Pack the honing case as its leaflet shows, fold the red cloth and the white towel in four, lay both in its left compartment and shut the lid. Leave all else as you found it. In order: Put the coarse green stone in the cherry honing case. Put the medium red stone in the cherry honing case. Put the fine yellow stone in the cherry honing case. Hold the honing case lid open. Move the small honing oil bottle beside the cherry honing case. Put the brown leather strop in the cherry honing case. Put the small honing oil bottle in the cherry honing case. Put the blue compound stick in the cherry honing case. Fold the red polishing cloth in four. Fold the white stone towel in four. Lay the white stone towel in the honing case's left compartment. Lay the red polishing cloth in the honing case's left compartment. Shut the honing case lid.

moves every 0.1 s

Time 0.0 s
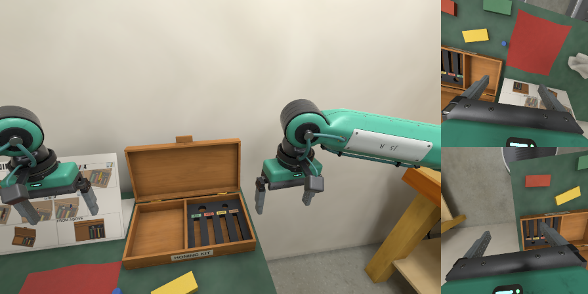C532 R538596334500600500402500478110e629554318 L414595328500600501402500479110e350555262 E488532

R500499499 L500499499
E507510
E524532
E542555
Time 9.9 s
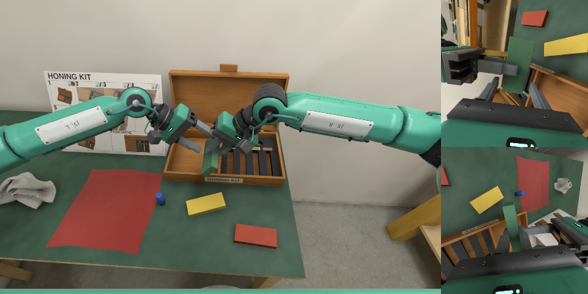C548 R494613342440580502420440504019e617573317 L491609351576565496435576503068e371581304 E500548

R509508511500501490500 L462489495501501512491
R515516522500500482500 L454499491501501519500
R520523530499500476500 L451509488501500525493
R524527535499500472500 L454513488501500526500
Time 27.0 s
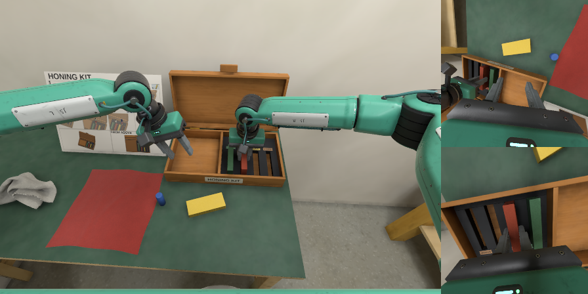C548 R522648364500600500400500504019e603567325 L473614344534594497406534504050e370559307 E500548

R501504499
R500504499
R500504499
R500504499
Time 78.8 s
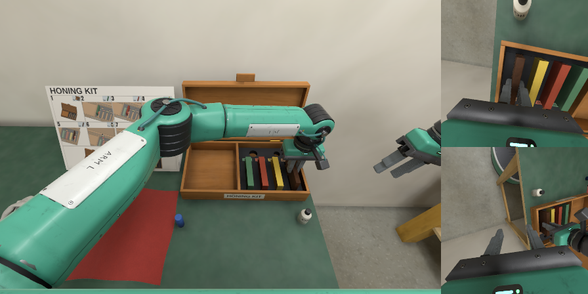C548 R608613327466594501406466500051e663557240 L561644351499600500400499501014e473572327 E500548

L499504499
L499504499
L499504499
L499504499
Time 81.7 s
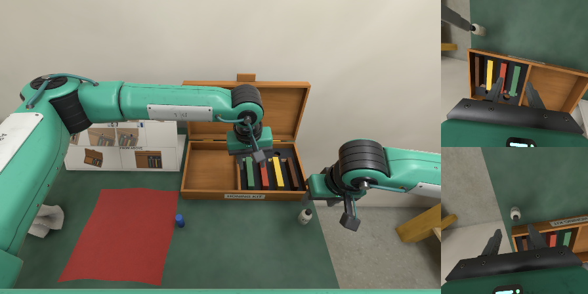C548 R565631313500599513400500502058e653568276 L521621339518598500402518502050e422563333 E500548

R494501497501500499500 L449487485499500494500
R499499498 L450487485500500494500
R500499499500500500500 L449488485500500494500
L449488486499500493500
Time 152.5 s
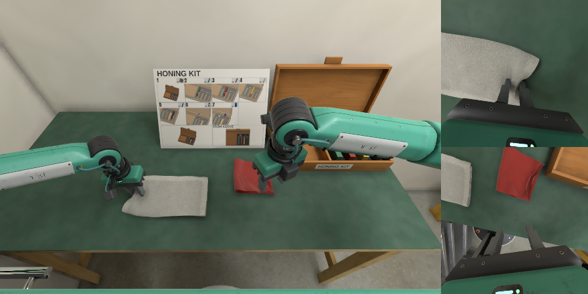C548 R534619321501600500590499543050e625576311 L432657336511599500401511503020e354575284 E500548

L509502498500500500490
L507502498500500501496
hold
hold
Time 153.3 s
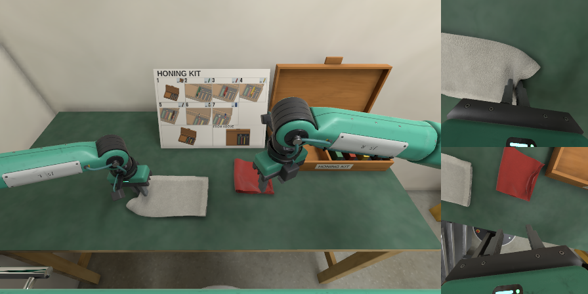C548 R534619321501600500590499543050e626576310 L437656336508600500400508502008e357576289 E500548

L525478499500500512500
L530472498500500512500
L532471498500500511500
L532472498500500509500
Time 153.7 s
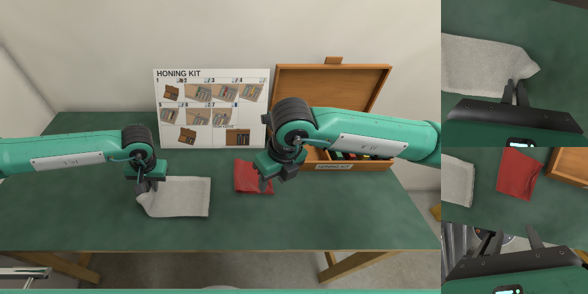C548 R534619321501600500590499543050e625576310 L448646335492600500400492502008e368574303 E500548

L530475498500501507500
L523482499500500505500
L515489499500500504500
L508494499
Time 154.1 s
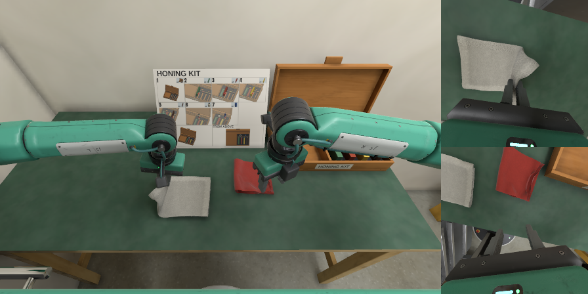C548 R534619321501600500590499543050e625576310 L458638335483599500401483502008e378572313 E500548

L502498499
hold
hold
hold
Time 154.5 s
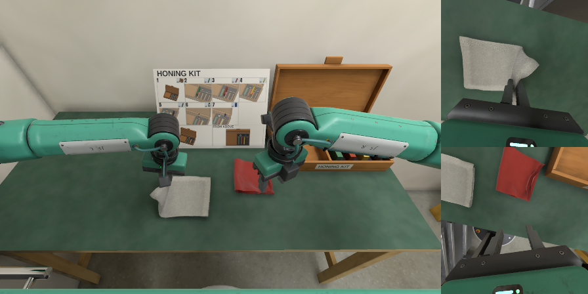C548 R534619321501600500590499543050e625576310 L459637335483599500401483502008e379572313 E500548

hold
hold
L499500499
hold
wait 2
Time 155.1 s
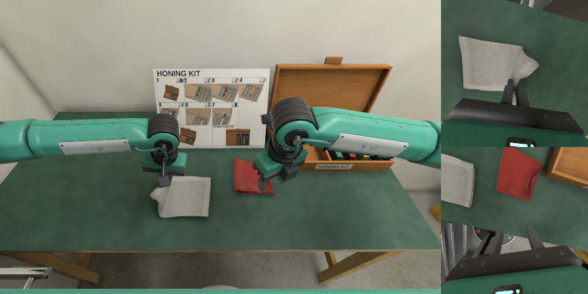C548 R534619321501600500590499543050e625576310 L459638335483599500401483502008e379572313 E500548

L506500499500500502500
L512502499501500504500
L522505499501500507500
L530508498500500509500
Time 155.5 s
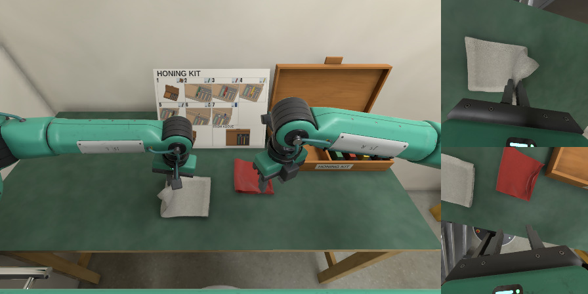C548 R534619321501600500590499543050e626576310 L466639335476597501403476502008e386573318 E500548

L535513498500500510500
L535517499501500510500
L530519498501500509500e551504519
L526520498501500508500e548494517
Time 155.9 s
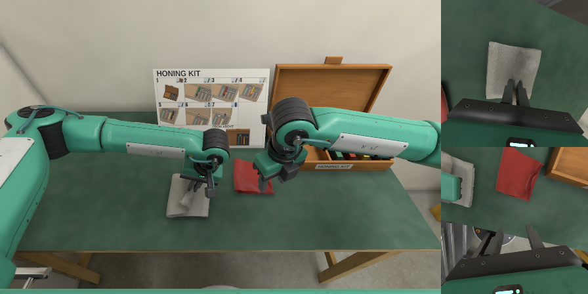C548 R534619320501600500590499543050e625576310 L479647335462593501407462502008e407577327 E500548

L519517499500500506500e536497511
L513513499500500503500
L506509498500500502500
L503504499500500501510
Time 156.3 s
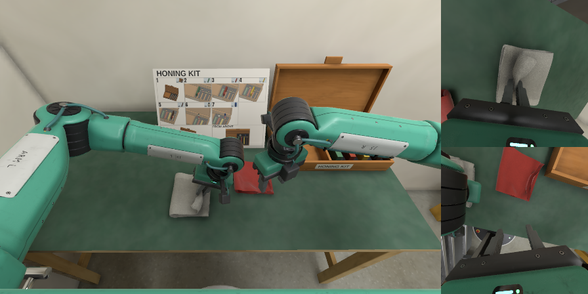C548 R534619320501600500590499543050e625576310 L484652335458591501409458502008e418577330 E500548

L503501499500500499505
L504499499500500496522
L506498499500500494500
L508498499500500492523
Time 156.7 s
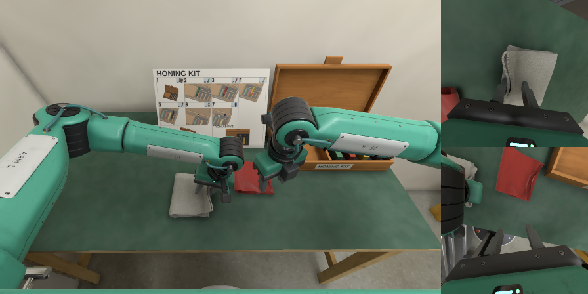C548 R534619320501600500590499543050e625576310 L487652335463593501407463502042e418577330 E500548

L511496499500500489500
L513494499500500486500
L513493499500500485500
L511493498500500486500
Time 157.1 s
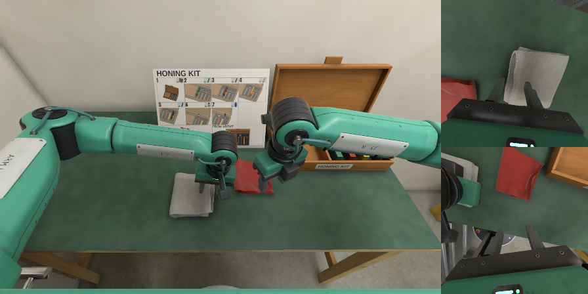C548 R534619320501600500590499543050e625576310 L492650335483598501402482502044e412578328 E500548

L506492498500500491500
L502489499500500494500
L500483500500500493500
L497479500500500491503
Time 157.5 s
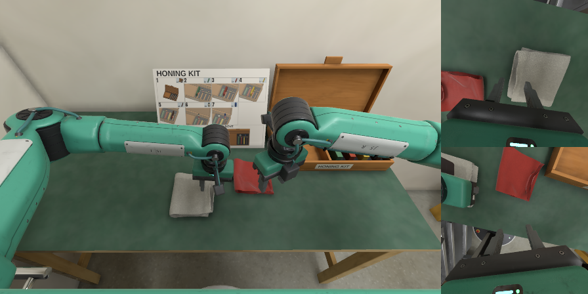C548 R534619320501600500590499543050e625576310 L493645334494600501400494502044e406578327 E500548

L490480499500500491500
R498500500 L484486499500500492500
R496503505500502499500 L478493499500500493500
R493508512500505499503 L474498500499500494505
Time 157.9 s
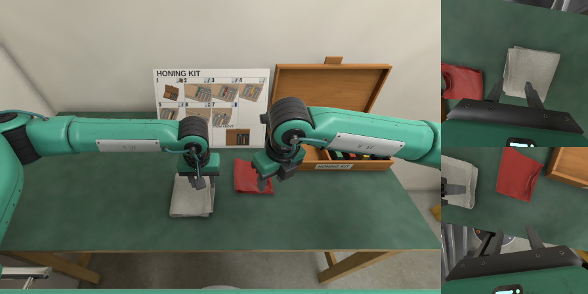C548 R533620322501600500591499541051e624576311 L486640335505600501400505502052e394576322 E500548

R488516524501511498500 L472500500499500495500
R483523534501515497500 L472500500500500495500
R480527540501517497500 L472500500500500495500
R479529542501518497504 L472499500500500495505
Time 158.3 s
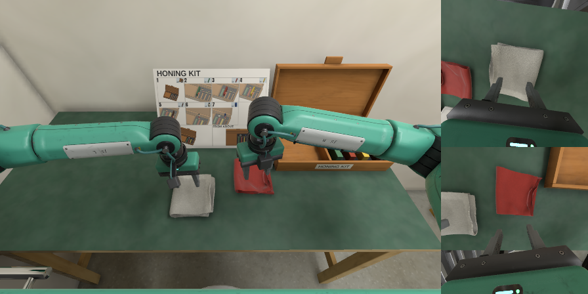C548 R526630337505600500598495520057e615581316 L474640335513599500401513502057e379576313 E500548

R479528541501517496500 L473499500500500495500
R481526538502516496500 L475499499500500495500
R485520529502513498500 L481499499500500496500
R491513519501509499500 L488499499500500497500
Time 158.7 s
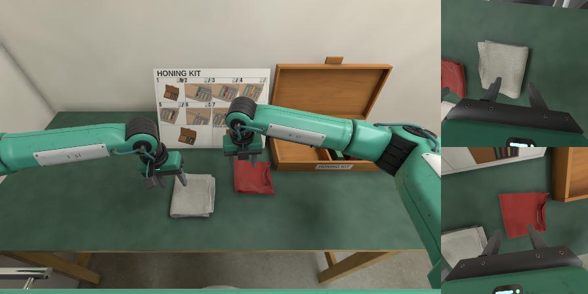C548 R519640352510600499600490499057e603586321 L465640335520598500402520502057e369575303 E500548

R497505509 L495499499
R499501502501501500500
hold
R501499499
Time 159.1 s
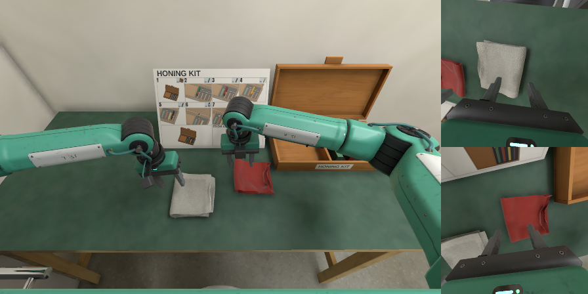C548 R518641353510599499599490497057e600586322 L464640335520598500402520502057e367575301 E500548

R501500499 L501500500
R501504499 L503506499500499500500
R500509498 L505513499500497500500
R500516498500501500500 L507520498500497501500
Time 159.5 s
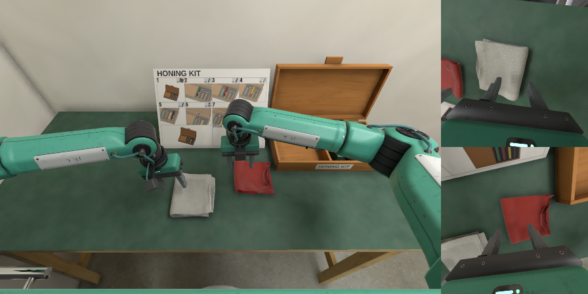C548 R518644353510599500599490497057e601587322 L465644335520598500402520500057e368577302 E500548

R500522497 L507525498500497501500
R500525497501501500500 L505524499
R500523497501501500500 L502520499e504506502
R500519496 L501515499e502504501
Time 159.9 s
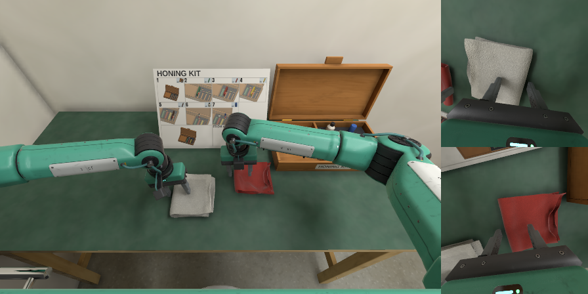C548 R518655352510599500599490495057e600592320 L467654335520598500402520498057e371581303 E500548

R500512497500501500500 L500510499
R500506498 L500504499500499500500
hold
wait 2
R500500499 L501500499
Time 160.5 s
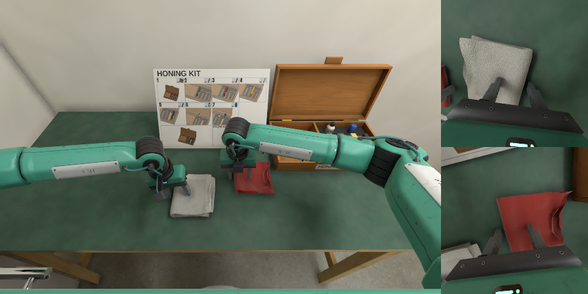C548 R518657352510599499599490495057e599594320 L467656335520598500402520497057e371583303 E500548

R501501499 L501501499
R501502499 L501502499
R501503500
R501503500
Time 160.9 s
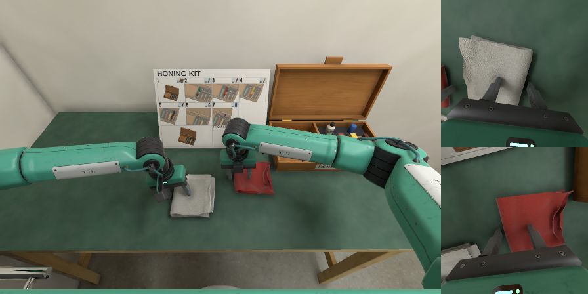C548 R518658352510599500599490495057e599594320 L467656335520598501402520497057e371583303 E500548

R501504500 L501502499
R503503500500500499482 L503502499500500500484
R507503499 L507502499
R511503499500500499462 L510502499500501500472
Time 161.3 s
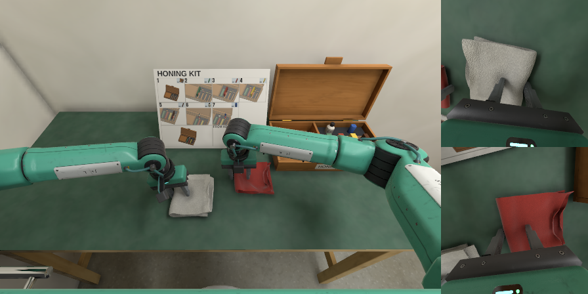C548 R518658352510600500599490495039e600594319 L468656335520598501402520497041e372583304 E500548

R514501499 L511500499
R513501499500500499490 L510501499500500501490
R511501499500500499490 L511501499500500500490
R509501498500500500494 L508501499500500500491
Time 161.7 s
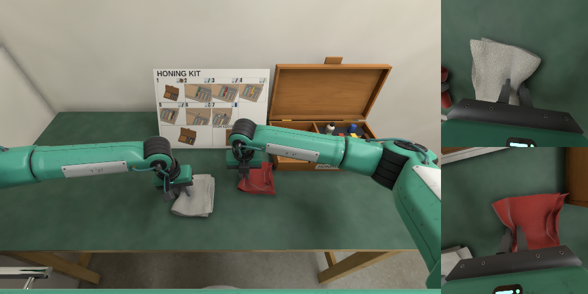C548 R523658352510599500599490495010e604594318 L472656335520598501402520498018e375584306 E500548

R506502499500500500495
L502502499
R501502499
hold
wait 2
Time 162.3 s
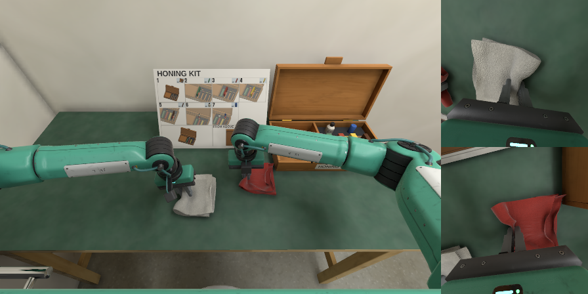C548 R524658352510599500599490495004e605594318 L473656335520598501402520498016e375584307 E500548

R506497498 L503500499
R511490498 L506497499
R518478498 L510493499
R522467498500500501500 L513490499
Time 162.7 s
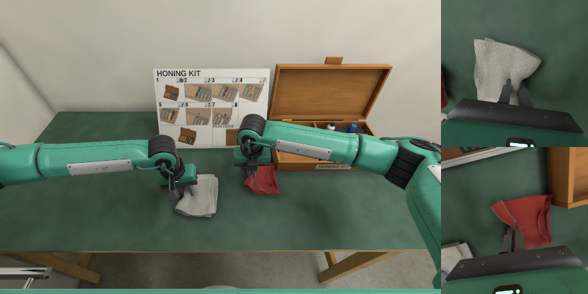C548 R529652351510599500599490495003e609591316 L476654335520598501402520498016e377584308 E500548

R522458498500500503500 L515487499
R519452498500500504500 L514486499
R514448498500500505500 L513485499500500501500
R511449498500498505500 L510483499499500502500
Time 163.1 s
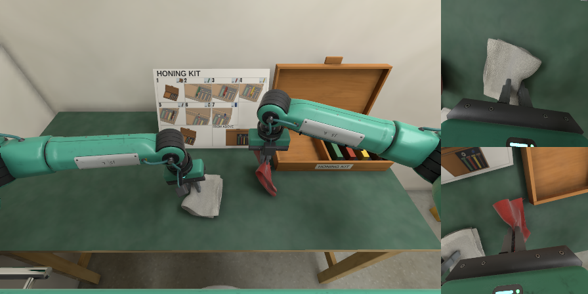C548 R537632351504600500600496495003e619583313 L481648335519598501402519498015e381583312 E500548

R509457498500492504500 L508480500499500504500
R507467498499485503500 L506478500500500505500
R503480499499477501500 L505477499500500505500
R500489499500471500500 L505477499500500504500
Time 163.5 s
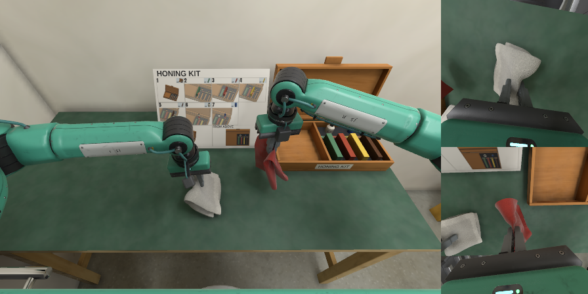C548 R539620351500600500598500522003e623576312 L484639335513599500401513497015e386578316 E500548

R499493499500469500500 L505478499500500505500
R500493499500468500500 L505478499500500505500
R500492499500468500500 L505477500500500505500
R500492499500468500500 L505477500499500505500
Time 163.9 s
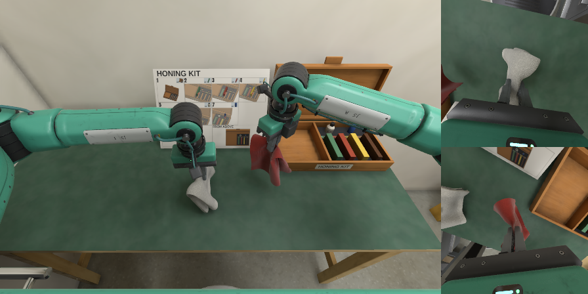C548 R539617351500600500577500564003e623574312 L486630335506600500400506497015e391572321 E500548

R500493499500468500500 L504477499499500505500
R500493499500468500500e501492501 L504477499500500504500
R499492498500468500500 L503477499500500503500
R499492499500468500500 L502476499500500502500
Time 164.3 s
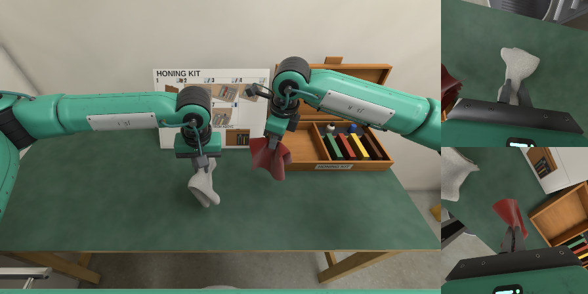C548 R539614350500600501539499592003e623570313 L488620335500600499400500497015e395567324 E500548

R499493499499469500500 L501477499
R500493499499471500500 L500479499
R500494499500478501500 L499484499
R500496499500486501500 L499489499
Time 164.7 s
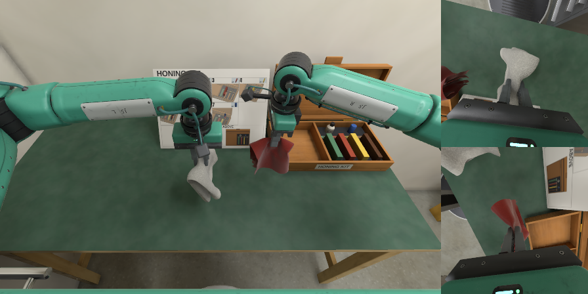C548 R539612351500600500503500600003e623569313 L488612335500600499400500497015e396562324 E500548

R500498499500493500500 L500494499
hold
R499499499
hold
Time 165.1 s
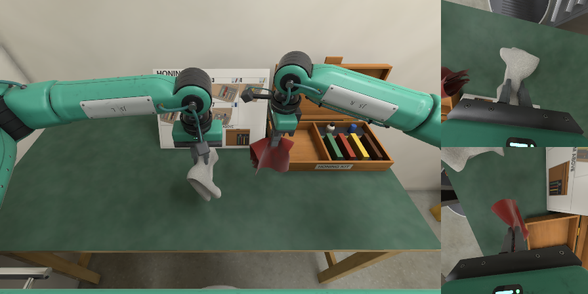C548 R539612351500600500499500600003e623569313 L488611335500600499400500497015e396561325 E500548

hold
hold
hold
R499499499
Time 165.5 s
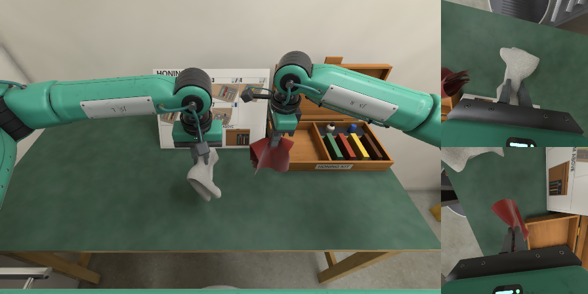C548 R539611351500600500499500600003e623569313 L488611335500600499400500497015e396561325 E500548

hold
hold
L499499499
hold
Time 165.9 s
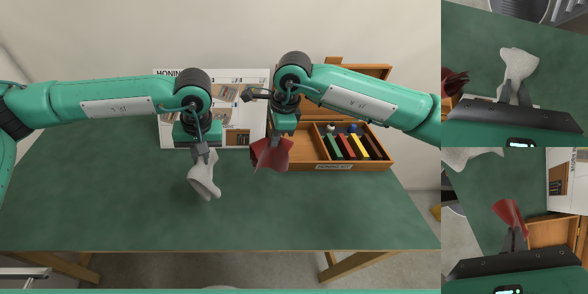C548 R539611351500600500499500600003e623569313 L488611335500600499400500497015e396561325 E500548

hold
hold
hold
hold
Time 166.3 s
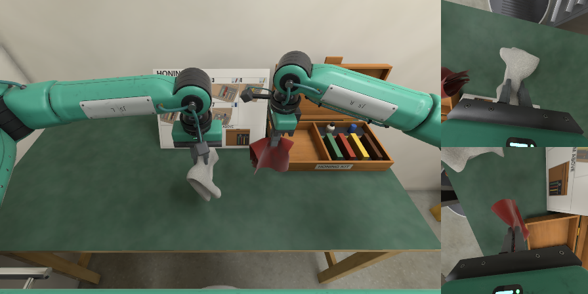C548 R539611351500600500499500600003e623569313 L488611335500600499400500497015e396561325 E500548

hold
B502496500
B506486501
R501500499 B512472501
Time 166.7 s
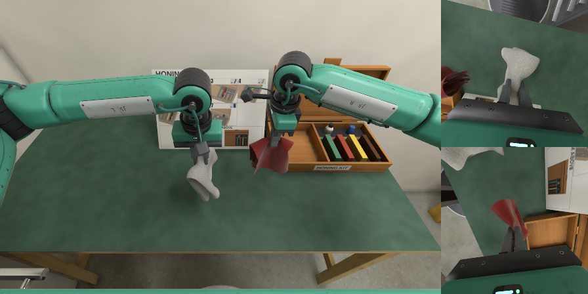C548 R539611351500600500499500600003e624569313 L488611336501600500400501497015e396561325 E500548

B517459502
B520450502
B522446502
B522447502
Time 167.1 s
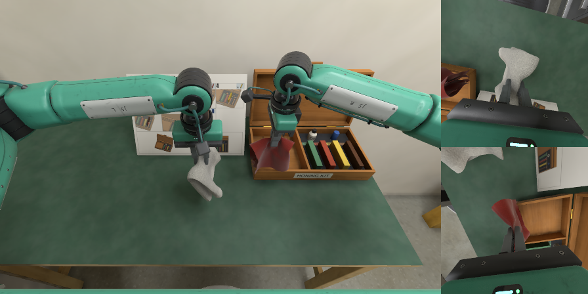C548 R539612351500600500500500600003e620569312 L488611335500600499400500497015e393561323 E500548

B520452502
B516462502
B511473501
B505488500
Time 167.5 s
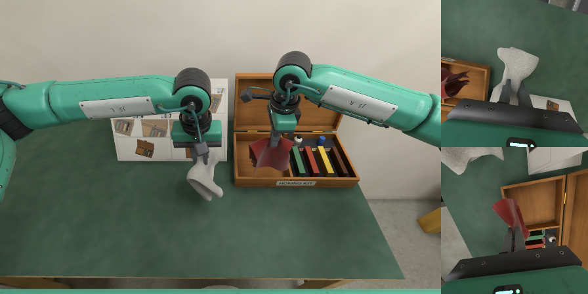C549 R538612350499600500499500600003e621569312 L487611335500600499400500497015e393561323 E500548

hold
hold
hold
hold
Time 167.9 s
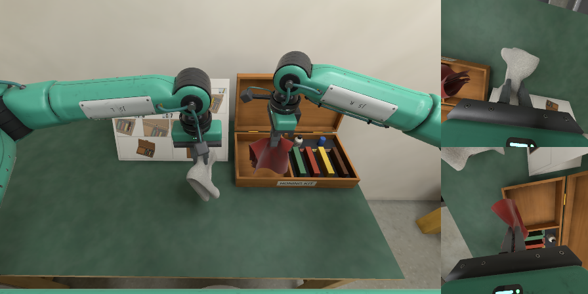C548 R539611351500600500499500600003e624569313 L488611335500600499400500497015e396561325 E500548

L503500500500500501500
hold
hold
hold
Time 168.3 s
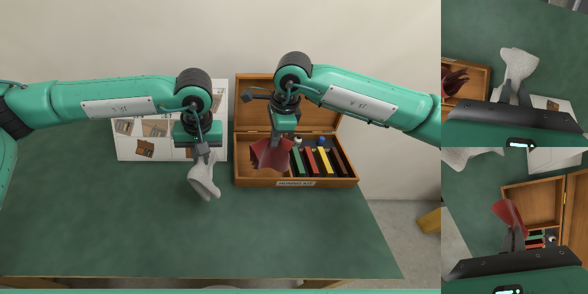C548 R539612350500600500499500600003e623569313 L488611335500600499400500497015e396561325 E500548

hold
hold
R500499508504500500500
R499499520508500500500
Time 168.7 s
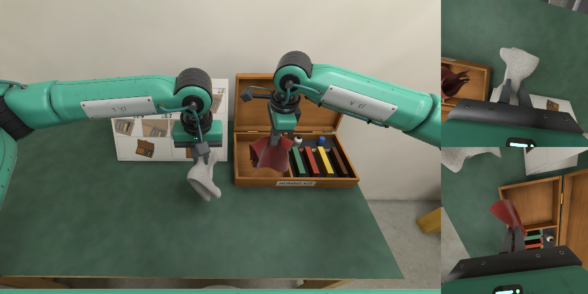C548 R539612353500600504500496600003e623569313 L488611335500600499400500497015e396561325 E500548

R497499536515500500500
R497499549520501500500
R497500556522501500500
R498502557522500500500
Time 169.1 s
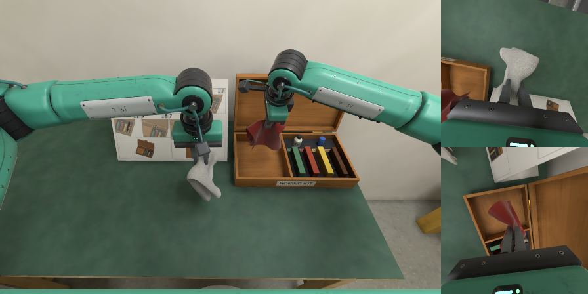C548 R538612374500595531500469595003e621568315 L488611335500600499400500497015e396561325 E500548

R498506552519500500500
R499509546515500500500
R500513537511500500500
R500515526507500500500
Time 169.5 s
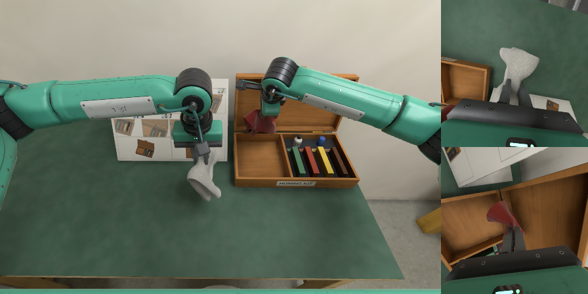C548 R537617393500588548500452588003e617571317 L488611335500600499400500497015e396561325 E500548

R500514514504500500500
R500511504
R500510494502500500500
R500511487502500500500
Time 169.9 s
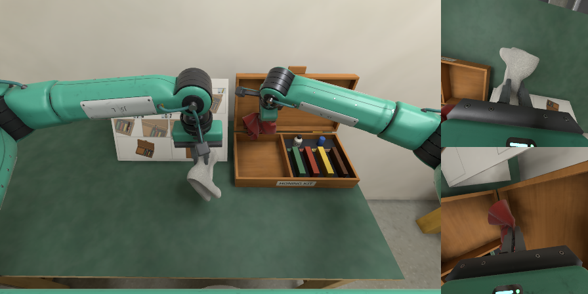C548 R537622393500586551500449586003e616574317 L488611335500600499400500497015e396561325 E500548

R500516480503500500500
R500521476503500500500
R500527476
R500529478
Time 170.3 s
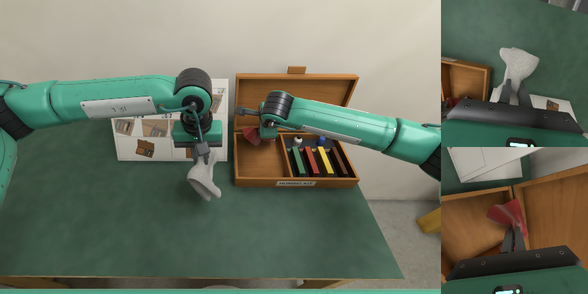C548 R537632384500585553500447585003e620580313 L488611335500600499400500497015e396561325 E500548

R500530479
R500529479
R500526477499500500500
R500523475497500500500e503507495
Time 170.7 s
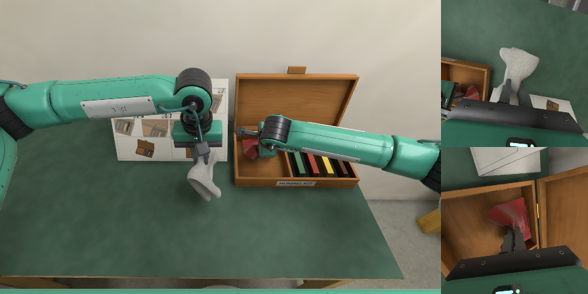C548 R537644375500585552500448585003e622586309 L488611335500600499400500497015e396561325 E500548

R500520473496500500500e503507495
R500517473496500500500e503508494
R500515476497500500500
R499510482498500500509
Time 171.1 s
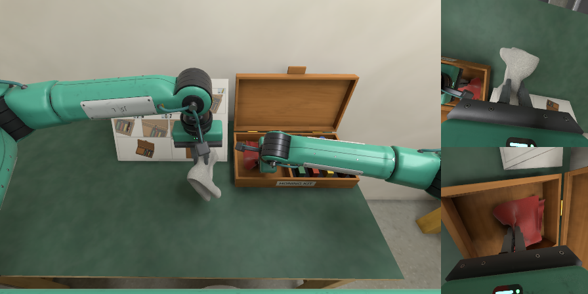C548 R537652365500588548500452588003e624589307 L488612335500600499400500497015e396561325 E500548

R499505488497500500500
R500500493495500500533
R500497493493500500500
R500495492492500500540
